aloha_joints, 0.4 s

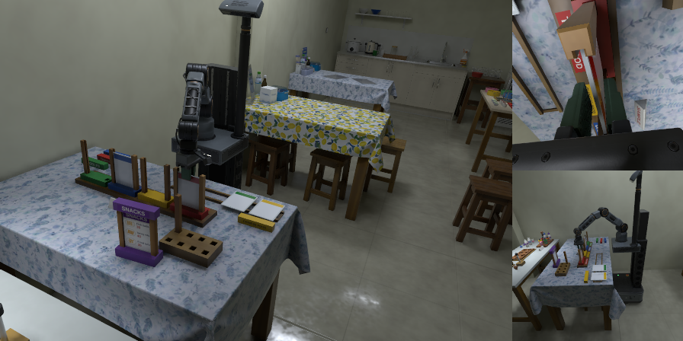R joints -28 43 79 0 57 -62, 539 258 191, 0 0 -100, 100 2 0, 18. Torso joints 553. Base. Camera 1617 1017 839, -83 -36 -42, -43 90 8
[-0.495, 0.758, 1.382, -0.004, 1.002, -1.089, 0.19, 0.553, 0.000, 0.000, 0.000]

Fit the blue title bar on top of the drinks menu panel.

[-0.495, 0.750, 1.380, -0.004, 1.012, -1.089, 0.19, 0.553, 0.000, 0.000, 0.000]
